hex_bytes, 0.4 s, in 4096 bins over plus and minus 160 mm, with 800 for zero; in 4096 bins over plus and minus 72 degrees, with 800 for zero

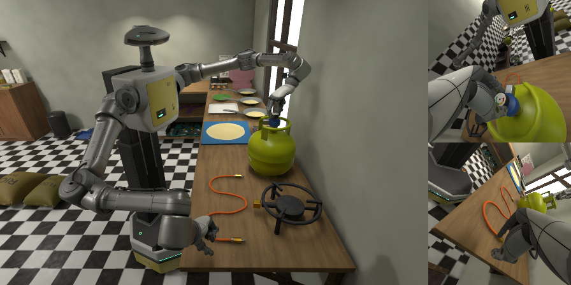R -28 642 457, 40 91 -4, 11 0 99, 17, tips 15 27 134, 16 74 136, 7 47 80, -11 44 71. L 291 399 995, 0 100 -1, 88 1 48, 29, tips 15 -27 134, 26 -72 136, 6 -73 135, -11 -47 60. Base. Camera 732, -1 49 87, 100 3 0

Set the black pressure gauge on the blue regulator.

7FF8057FC800800800D608008008008008008008008008008008008007F47FE80080280D83CD917E793686681E75383080075C83B800800800800800800
